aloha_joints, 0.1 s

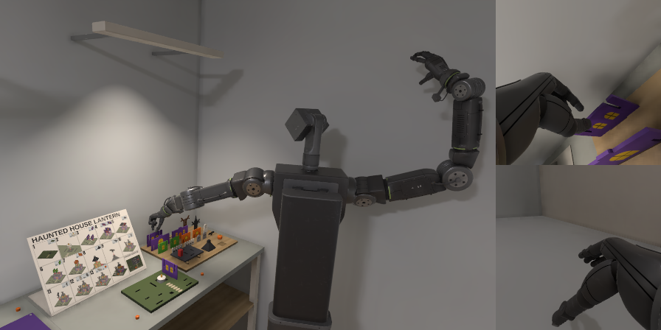R joints 38 109 59 85 128 -60 -17, 129 -359 960, 96 28 -6, -8 45 89, 81, tips 13 -10 103, 18 89 104, 3 90 105, -11 90 102, -24 88 86. L joints 17 67 -28 49 32 -50 56, 366 764 99, -21 19 -96, -41 -91 -8, 6, tips 12 -26 105, 13 -53 105, 5 -37 63, -9 -34 55, -19 -34 49. Torso joints 854. Base. Camera -1123 108 818, 97 11 -21, 12 -99 6
[0.298, 1.172, -0.494, 0.853, 0.552, -0.866, 0.986, 0.07, 0.012, -0.026, 0.105, 0.013, -0.053, 0.105, 0.005, -0.037, 0.063, -0.009, -0.034, 0.055, -0.019, -0.034, 0.049, 0.659, 1.906, 1.025, 1.477, 2.235, -1.048, -0.291, 1.00, 0.013, -0.010, 0.103, 0.018, 0.089, 0.104, 0.003, 0.090, 0.105, -0.011, 0.090, 0.102, -0.024, 0.088, 0.086, 0.854, 0.000, 0.000, 0.000]

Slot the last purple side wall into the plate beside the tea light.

[0.301, 1.149, -0.499, 0.822, 0.531, -0.832, 0.991, 0.08, 0.012, -0.026, 0.105, 0.013, -0.053, 0.105, 0.005, -0.037, 0.063, -0.009, -0.034, 0.055, -0.018, -0.034, 0.048, 0.658, 1.906, 1.025, 1.477, 2.235, -1.048, -0.291, 1.00, 0.013, -0.010, 0.103, 0.018, 0.089, 0.104, 0.003, 0.090, 0.105, -0.011, 0.090, 0.102, -0.024, 0.088, 0.086, 0.854, 0.000, 0.000, 0.000]
